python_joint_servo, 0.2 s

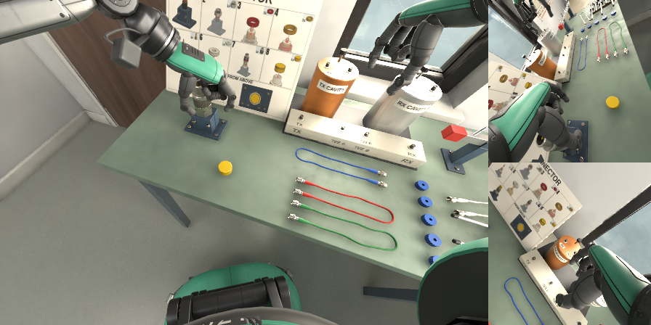R joints 158 94 -119 130 79 -83 42, 455 -335 228, 1 1 -100, 100 -9 1, 45, tips 15 6 124, 15 87 125, 6 44 74, -10 40 66, -22 39 59. L joints 105 35 -88 95 112 -61 -35, 509 -8 130, 0 0 -100, -1 100 0, 42, tips 15 -8 120, 15 -85 121, 6 -43 74, -10 -40 66, -22 -39 60. Torso joints 155. Base. Camera 182 -15 419, 52 -13 -84, -17 -98 4
right.servo_j([2.764, 1.634, -2.084, 2.262, 1.380, -1.443, 0.726])
right.gripper.move(0.045)
right.move_thumb(0.015, 0.006, 0.124)
right.move_index(0.015, 0.087, 0.125)
right.move_middle(0.006, 0.044, 0.074)
right.move_ring(-0.010, 0.040, 0.066)
right.move_little(-0.022, 0.039, 0.059)
left.servo_j([1.840, 0.616, -1.535, 1.660, 1.946, -1.067, -0.602])
left.gripper.move(0.042)
left.move_thumb(0.015, -0.008, 0.120)
left.move_index(0.015, -0.085, 0.121)
left.move_middle(0.006, -0.043, 0.074)
left.move_ring(-0.010, -0.040, 0.066)
left.move_little(-0.022, -0.039, 0.060)
torso.move(0.155)
base.move(0.000, 0.000, 0.000)

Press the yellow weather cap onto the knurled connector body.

right.servo_j([2.765, 1.633, -2.083, 2.263, 1.380, -1.444, 0.726])
right.move_index(0.015, 0.088, 0.125)
right.move_middle(0.007, 0.043, 0.073)
right.move_little(-0.021, 0.039, 0.059)
left.servo_j([1.796, 0.664, -1.587, 1.843, 1.830, -0.957, -0.470])
left.gripper.move(0.030)
left.move_thumb(0.016, -0.015, 0.107)
left.move_index(0.016, -0.079, 0.109)
left.move_middle(0.006, -0.043, 0.075)
left.move_ring(-0.010, -0.040, 0.067)
